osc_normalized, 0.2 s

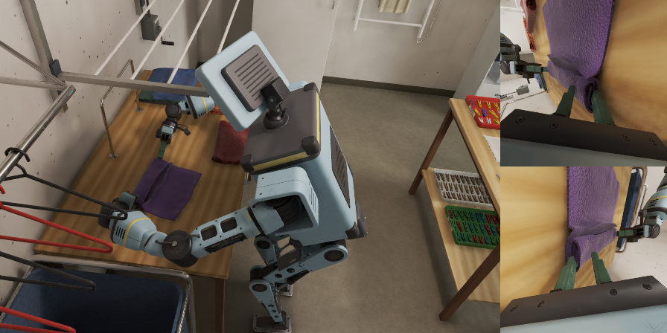R 597 -189 823, 11 83 -55, -22 56 80, 29. L 624 75 812, -6 -82 -57, 34 52 -78, 32. Base. Camera 127 1046 1994, 4 -73 -69, -99 -12 6

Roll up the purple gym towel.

[0.008, 0.058, -0.001, 0.000, 0.000, 0.000, 0.46, -0.006, -0.061, 0.003, -0.002, 0.003, -0.005, 0.42, 0.000, 0.000, 0.000]
